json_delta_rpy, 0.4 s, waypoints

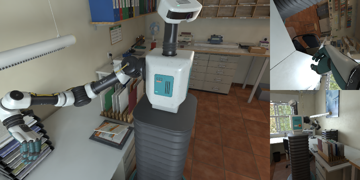R 511 -423 343, 55 16 -82, -28 96 0, 14, tips 15 33 124, 21 61 125, 4 61 125, -12 61 121, -28 64 109. Base. Camera 670 128 864, -78 -36 -51, -40 91 -4

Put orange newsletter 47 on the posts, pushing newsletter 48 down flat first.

{"arm": {"position": {"x": -0.2, "y": 0.3, "z": 0.5}, "rotation": {"roll": 0.0, "pitch": -0.1, "yaw": 0.0}, "thumb": {"thumb_x": 0.0, "thumb_y": 0.1, "thumb_z": 0.0}, "index": {"index_x": 0.0, "index_y": -0.2, "index_z": -0.1}, "middle": {"middle_x": 0.0, "middle_y": -0.1, "middle_z": 0.0}, "ring": {"ring_x": 0.0, "ring_y": 0.1, "ring_z": 0.0}, "little": {"little_x": 0.5, "little_y": -0.5, "little_z": 0.6}}, "base": {"forward": -101.9, "left": 15.6, "turn_left": -1.6}}
